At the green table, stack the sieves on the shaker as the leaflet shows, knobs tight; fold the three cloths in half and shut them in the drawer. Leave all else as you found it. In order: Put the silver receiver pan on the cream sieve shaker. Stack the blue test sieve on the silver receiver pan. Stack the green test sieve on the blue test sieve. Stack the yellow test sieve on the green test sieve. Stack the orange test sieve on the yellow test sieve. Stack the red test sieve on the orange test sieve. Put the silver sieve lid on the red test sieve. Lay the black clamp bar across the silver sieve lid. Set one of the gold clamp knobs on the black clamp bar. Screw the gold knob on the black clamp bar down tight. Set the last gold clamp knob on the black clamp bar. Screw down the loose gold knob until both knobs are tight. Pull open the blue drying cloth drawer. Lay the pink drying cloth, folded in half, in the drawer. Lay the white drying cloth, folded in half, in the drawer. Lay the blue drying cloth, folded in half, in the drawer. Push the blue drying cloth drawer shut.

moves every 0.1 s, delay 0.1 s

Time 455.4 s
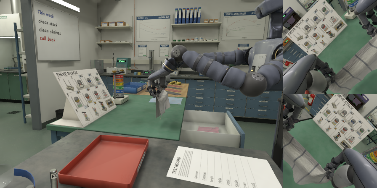C510 R530542523500600500400500506000t513544621i523553626m504555625r488547622l472549609e597500589 L518542478499600500589500454000t517454622i523444627m505446624r488452622l472451609e603523430

R521498518 L522500518
R521499518e506497526 L522500518
R522500518 L522500518
R522499518 L522500518
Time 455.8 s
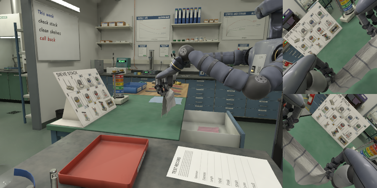C510 R540542530500600500400500505000t513544621i523553626m504555625r488547622l472549609e599499601 L528541486499600500589500454000t517454622i523444627m505446624r488452622l472451609e605525428

R522498518 L522499517
R522499519 L522500518
R522499519 L522500518
R521499518 L522500518
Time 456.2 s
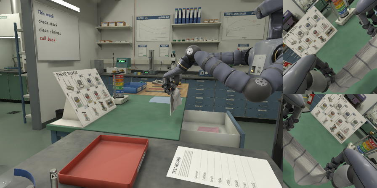C510 R550541538500600500400500505000t513544621i523553626m504555625r488547622l472549609e603500612 L538541494499600500589500454000t517454622i523444627m505446624r488452622l472451609e607527428

R521499518 L522500518
R522500518 L522500518
R522500518 L522500518
R522500518e513499520 L522501517
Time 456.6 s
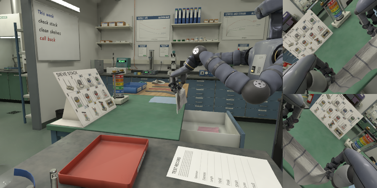C510 R559541546500600500400500506000t513544621i523553626m504555625r488547622l472549609e608501621 L547541502499600500589500455000t517454622i523444627m505446624r488452622l472451609e607530430

R522501518500500500500e514499520 L522502517
R523502517500500501500e515498521 L523502517501500500500
R523503517e515501518 L523503516501500501500
R523503517500500501500e516501518 L523504516
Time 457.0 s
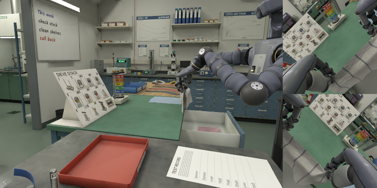C510 R569541554499600500400499505000t513544621i523553626m504555625r488547622l472549609e614500630 L557541509499600501589501455000t517454622i523444627m505446624r488452622l472451609e607532432

R523504516 L523504516500501501500
R523503516500500501500 L523504516
R523503517 L523503516501500501500
R523504517500500501500 L523504516
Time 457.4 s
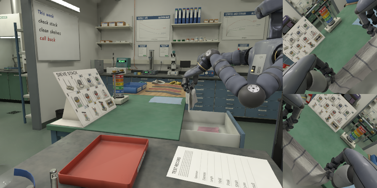C510 R580543561497600500400497506000t513544621i523553626m504555625r488547622l472549609e622501638 L568543516497600501589503454000t517454622i523444627m505446624r488452622l472451609e607535435

R522505516 L522505516500500501500
R521506515501500501500 L520507514500500501500
R517511512501500501500 L517511511501500501500
R511514509500500501500 L513516508501500502500
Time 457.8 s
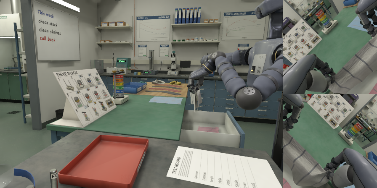C510 R589545568495600500400495506000t513544621i523553626m504555625r488547622l472549609e631502646 L577545523495600502589505454000t517454622i523444627m505446624r488452622l472451609e607538440

R505509505 L507522505501500502500
L503524503501500502500e511509493
L501516501
hold
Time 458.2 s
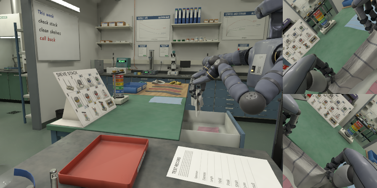C510 R591549570494600500400494506000t513544621i523553626m504555625r488547622l472549609e635504648 L580554525492600504589509455000t516454622i523444627m505446625r488452622l472451609e611543439

hold
hold
R500500500
hold
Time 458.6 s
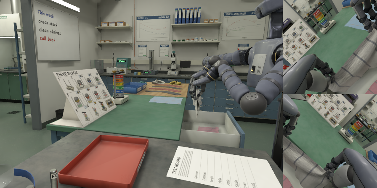C510 R591549570494600500400494506000t513544621i523553626m504555625r488547622l472549609e635504648 L580554525492600504589509455000t516454622i523444627m505445625r488452622l472451609e612543439

hold
hold
hold
hold
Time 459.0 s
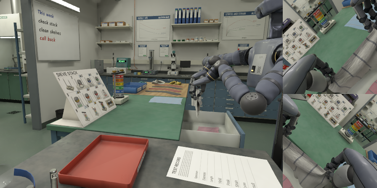C510 R591549570494600500400494506000t513544621i523553626m504555625r488547622l472549609e635504648 L580555525492600504589509455000t516454622i523444627m505445625r488452622l472451609e612543439

hold
hold
hold
hold
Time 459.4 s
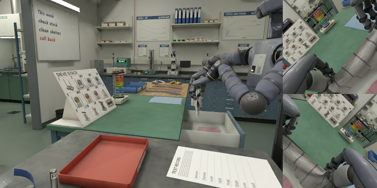C510 R591549570494600500400494506000t513544621i523553626m504555625r488547622l472549609e635504648 L580555525492600504589509455000t516453622i523444627m505445625r488452622l472451609e612543439

hold
hold
R499502500 L500502500
R500505501500500501500 L500505500500500501500
R500510501 L499509501
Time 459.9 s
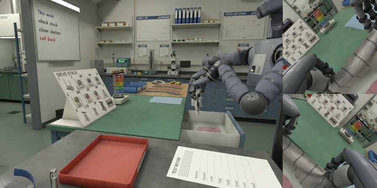C510 R591549570494600500400494506000t513544621i523553626m504555625r488547622l472549609e635504648 L580555525492600504589509455000t516453622i523444627m505445625r488452622l472451609e612543439

R500514501501500501500 L499512501500501501500
R501517502501500502500 L499515501
R501519502500500502500 L499516500500500501500
R501519502500499502500 L500516500
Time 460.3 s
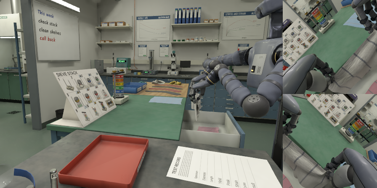C510 R592556570492600501401492506000t513544621i523553626m504555625r488547622l472549609e636508648 L579560526491599505588510454000t516453622i523444627m505445625r488452622l472451609e614545438

R501520502500499502500e505507501 L500516500500500501500
R500520501500500502500e503507500 L500516499
R500520501e503509499 L500517498501500501500
R500519501500500501500e503509499 L500517499
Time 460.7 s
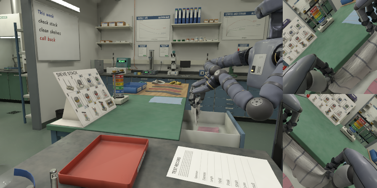C510 R592565571489599501401489505000t513544621i523553626m504555625r488547622l472549609e638511649 L580567526490599505588511454000t516453622i523444627m505445625r488452622l472451609e617548436

R501520500500500501500e502509499 L500517499500500501500
R501520500500500501500 L500516499
R500520500500500501500 L500516499500500501500
R500519500500500501500 L500516499
